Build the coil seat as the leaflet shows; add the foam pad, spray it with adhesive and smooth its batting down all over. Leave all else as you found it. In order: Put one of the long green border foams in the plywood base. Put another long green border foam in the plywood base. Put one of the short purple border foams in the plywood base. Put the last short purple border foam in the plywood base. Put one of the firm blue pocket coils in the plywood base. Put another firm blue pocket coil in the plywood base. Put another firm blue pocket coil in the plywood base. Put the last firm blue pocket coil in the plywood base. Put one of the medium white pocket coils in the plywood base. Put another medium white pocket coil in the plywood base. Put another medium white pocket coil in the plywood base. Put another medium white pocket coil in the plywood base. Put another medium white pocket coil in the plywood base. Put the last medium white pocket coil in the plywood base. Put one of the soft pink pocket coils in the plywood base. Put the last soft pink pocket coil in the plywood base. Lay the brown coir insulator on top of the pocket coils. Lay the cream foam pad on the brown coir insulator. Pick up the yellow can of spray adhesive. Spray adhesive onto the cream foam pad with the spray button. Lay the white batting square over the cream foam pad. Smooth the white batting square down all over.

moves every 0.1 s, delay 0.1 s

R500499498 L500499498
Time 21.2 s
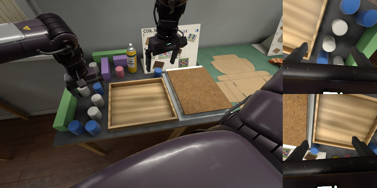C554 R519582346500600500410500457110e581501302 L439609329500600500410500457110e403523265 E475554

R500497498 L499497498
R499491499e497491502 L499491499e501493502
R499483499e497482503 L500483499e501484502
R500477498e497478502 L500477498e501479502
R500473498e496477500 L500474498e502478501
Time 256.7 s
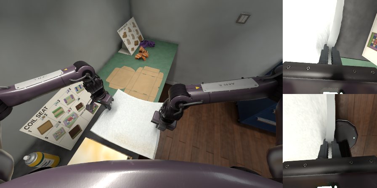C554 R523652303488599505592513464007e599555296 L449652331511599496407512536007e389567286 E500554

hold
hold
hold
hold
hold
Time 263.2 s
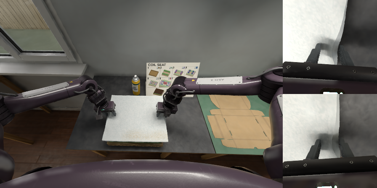C554 R531668327488599501599512498045e596559297 L449668328512599499401512502045e389572283 E500554

hold
hold
R500499499 L500499499
R499498499
hold
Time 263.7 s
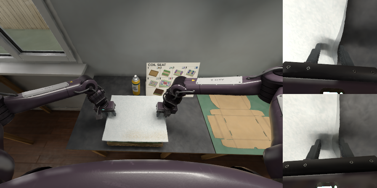C554 R531667327488599501599512498045e596559297 L449668328512599499401512502045e388572283 E500554

hold
hold
R501491499 L500490499
R501483499 L500482499
R501482498 L501482498
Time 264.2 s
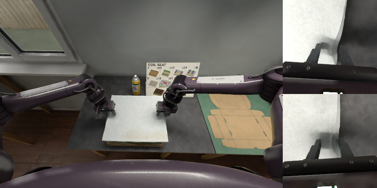C554 R531664327488599501599512498045e597557297 L449664328512599500401512502045e388571283 E500554

R499486498499501500468 L502486498501501500469
R492493499496508502500 L508492501504508497500
R485499500492516505500 L515499503507517495500
R481502501490522507500 L520502503510522493500
R479502502490524508500 L522501503511524492500e497500497
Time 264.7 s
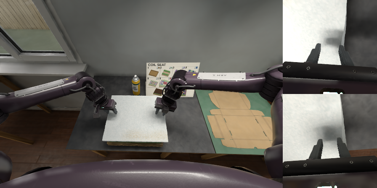C554 R525661327481598494595517475021e596559297 L455661329520598506405518525037e386570281 E500554

R479502501490524508500 L522501503511524492500e498499498
R478501501490524509500 L523500503511524491500
R478501502489525509500 L523501502511524491500
R479501502489525508500 L522501502511524492500
R478501502490524508500 L522501502511525492500
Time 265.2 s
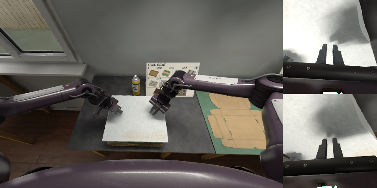C554 R513662329461591488569520430013e595568296 L468662332539591512431521569014e385571280 E500554

R478501503490524508500e498513498 L523501502511525492500
R479501503489524508500e498514497 L523501501511524492500
R479501503489524508500 L522500501511524492500
R479501503490524508500 L522500500511525492500
R480501504490524508500 L522501500511524492500e513501514
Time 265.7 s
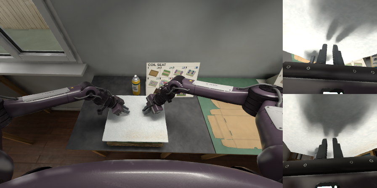C554 R500663331443582493527510404013e595577293 L480662333558581506474511596014e389573283 E500554

R482504504491522508500 L520504500510522492500e514504513
R485508503492519506500 L516507501508518494500e515507512
R491515501495511504500 L509514499505511497500e514508510
R499519499 L501518499
R515512498501500498500 L484513498500500501500
